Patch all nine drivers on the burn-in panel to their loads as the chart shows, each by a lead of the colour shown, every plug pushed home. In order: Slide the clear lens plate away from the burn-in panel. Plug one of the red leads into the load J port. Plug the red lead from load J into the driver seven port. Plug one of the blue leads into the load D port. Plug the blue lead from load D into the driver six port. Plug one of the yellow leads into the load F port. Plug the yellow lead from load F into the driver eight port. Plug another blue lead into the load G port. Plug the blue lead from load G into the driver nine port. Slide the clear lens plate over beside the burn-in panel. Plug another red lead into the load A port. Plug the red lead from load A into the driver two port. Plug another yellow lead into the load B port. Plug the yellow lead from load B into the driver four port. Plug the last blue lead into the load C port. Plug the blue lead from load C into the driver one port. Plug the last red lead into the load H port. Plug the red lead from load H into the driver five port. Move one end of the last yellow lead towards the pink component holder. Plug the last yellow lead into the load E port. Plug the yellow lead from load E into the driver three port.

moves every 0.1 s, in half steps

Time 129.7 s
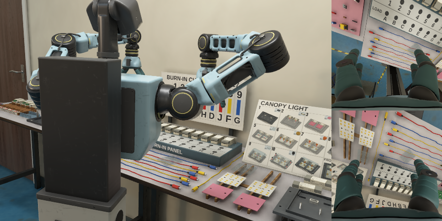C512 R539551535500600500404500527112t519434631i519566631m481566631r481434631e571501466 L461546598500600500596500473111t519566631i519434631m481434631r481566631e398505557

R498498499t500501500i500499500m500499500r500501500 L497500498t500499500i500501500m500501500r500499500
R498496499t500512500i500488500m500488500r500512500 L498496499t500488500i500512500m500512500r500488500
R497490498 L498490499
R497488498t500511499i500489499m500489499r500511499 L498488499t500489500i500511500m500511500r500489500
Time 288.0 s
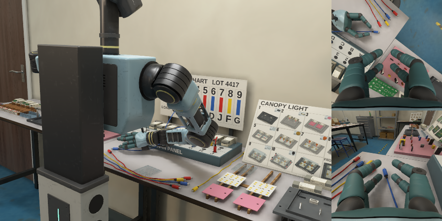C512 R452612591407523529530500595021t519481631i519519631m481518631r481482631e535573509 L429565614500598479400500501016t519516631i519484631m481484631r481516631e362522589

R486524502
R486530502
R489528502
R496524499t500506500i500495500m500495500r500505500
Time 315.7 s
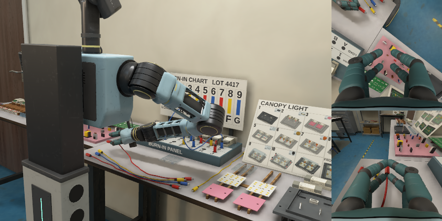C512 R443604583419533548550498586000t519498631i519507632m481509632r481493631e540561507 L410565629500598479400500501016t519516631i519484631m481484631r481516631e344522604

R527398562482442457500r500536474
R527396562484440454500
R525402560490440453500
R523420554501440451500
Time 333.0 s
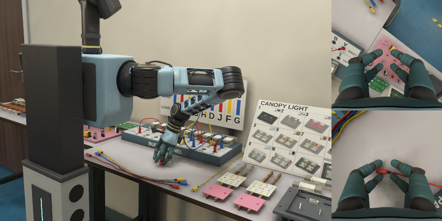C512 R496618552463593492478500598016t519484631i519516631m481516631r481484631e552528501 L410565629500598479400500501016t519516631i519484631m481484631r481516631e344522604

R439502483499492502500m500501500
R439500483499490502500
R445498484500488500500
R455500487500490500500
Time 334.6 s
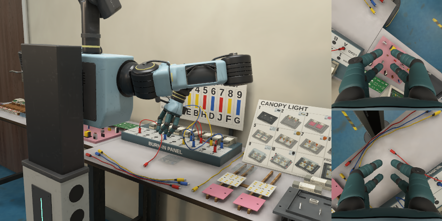C512 R501583544464593489470499596017t519484631i519516631m481517631r481484631e554516484 L410565629500598479400500501016t519516631i519484631m481484631r481516631e344521604

hold
hold
hold
hold
R509496494 L514504481500502500500t500503500i500497500m500497500r500503500
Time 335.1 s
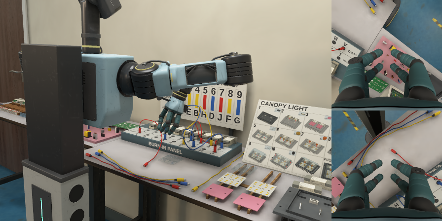C512 R501582544464593489470500595017t519484631i519516631m481517631r481484631e554516482 L410565629500598479400500501016t519516631i519484631m481484631r481516631e344521604

R523492489501500498500 L532510459497504500500
R542486483502500497500e496496468 L558518426497508500500
R556480477502498494500 L581526398497512500500
R567476472503498492500 L597532380494514501500
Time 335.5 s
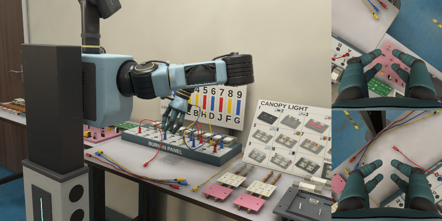C512 R506580542465593489470500595017t519484631i519516631m481517631r481484631e553516478 L418567620498598478400499505021t519519631i519481631m481481631r481519631e347520606

R573474471503498492500 L605534369493514500500
R574474470503498492500 L608536366493514500500
R576474471501498491500 L609536364493516500500
R574474470501498491500 L609536364493516500500
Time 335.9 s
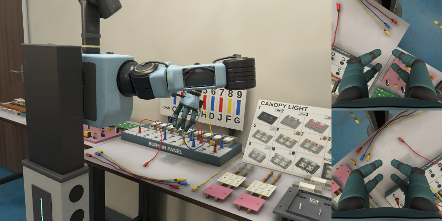C512 R517577538468594491469499595017t519484631i519516631m481517631r481484631e552517468 L432572602496597476401498512022t519519631i519481631m481481631r481519631e361516614

R574474470501498491500 L609536364491516499500
R576474471501498491500 L608536366491514499500
R576472471501498491500 L608536366492514497500e665500518
R574474470501498491500 L609536364492514497500e671506503
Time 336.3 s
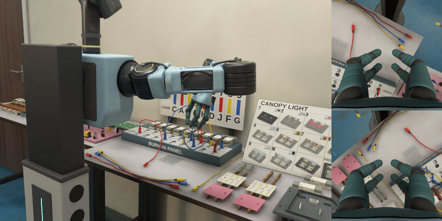C512 R530572533473596492468499595017t519484631i519516631m481517631r481484631e550520461 L452579579492596473402498522022t519519631i519481631m481481631r481519631e386515621

R574474470501498491500 L609536364492516497500e678510483
R574474470501498491500 L609536364492516497500e675520467
R573472471501498491500 L606538367492514497500e667528451
R566474474500500493500 L599544377492512497500e648536442
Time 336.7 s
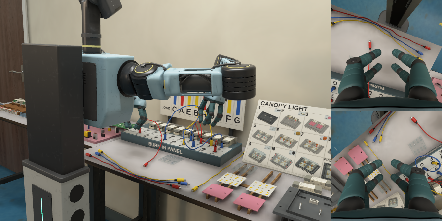C512 R543568529477597493467499594017t519484631i519516631m481517631r481484631e549521457 L469585558488595471405498530022t519519631i519481631m481481631r481519631e414517617

R556478477500500493500 L586552392492512497500e622538441
R539484484 L559570422
R521490491 L534586453
L515598479
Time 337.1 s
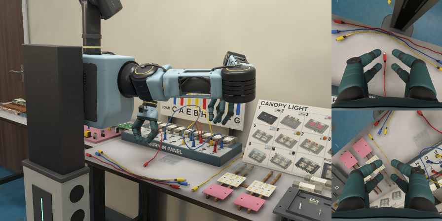C512 R551566526479598494467499594017t519484631i519516631m481517631r481484631e548522455 L481595544487594468406499535022t519519631i519481631m481481631r481519631e431523608

R500496500 L505602494
L501590498
L498572499
L497544500
